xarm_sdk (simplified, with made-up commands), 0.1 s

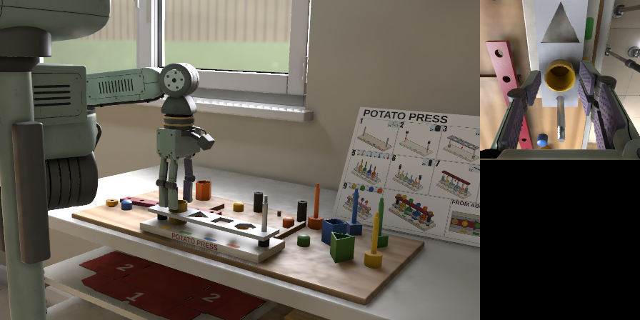R 535 43 887, -1 0 -100, -99 -11 1, 49. Base. Camera -202 -748 1184, 75 63 -19, 65 -76 3
arm.set_servo_cartesian([534.7, 43.1, 887.4, 179.7, 0.0, -83.8])
arm.set_gripper_position(349)
base.move(0.0, 0.0, 0.0)

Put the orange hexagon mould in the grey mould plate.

arm.set_servo_cartesian([541.5, 47.3, 923.0, 179.7, -0.1, -83.8])
base.move(-0.1, 0.0, 0.0)
